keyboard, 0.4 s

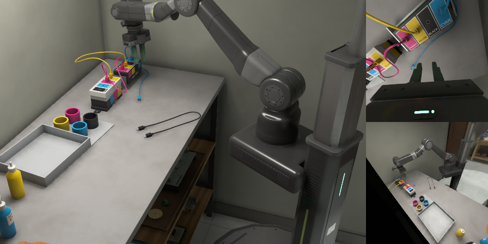R -177 841 1819, 11 99 -12, 74 0 67, 26. Base. Camera 1810, 0 53 85, 100 -1 0

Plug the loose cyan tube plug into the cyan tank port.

> a5 f17 s44 k10 e22 l6
